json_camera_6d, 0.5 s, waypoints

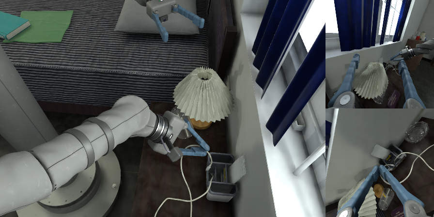R 112 114 676, 74 38 55, -51 85 10, 0. L 67 -255 767, 52 71 -47, -86 41 -31, 124. Camera 814, 0 -62 -78
{"right": {"position": [0.112, 0.114, 0.676], "rotation": [0.425, 0.358, -0.831, -0.514, 0.851, 0.104], "gripper": 0.000}, "left": {"position": [0.067, -0.255, 0.767], "rotation": [0.025, -0.566, -0.824, -0.855, 0.415, -0.310], "gripper": 0.124}}

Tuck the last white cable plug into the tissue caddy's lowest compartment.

{"right": {"position": [0.125, 0.122, 0.682], "rotation": [0.431, 0.351, -0.831, -0.506, 0.857, 0.100], "gripper": 0.000}, "left": {"position": [0.067, -0.255, 0.767], "rotation": [0.025, -0.565, -0.825, -0.855, 0.415, -0.310], "gripper": 0.124}}
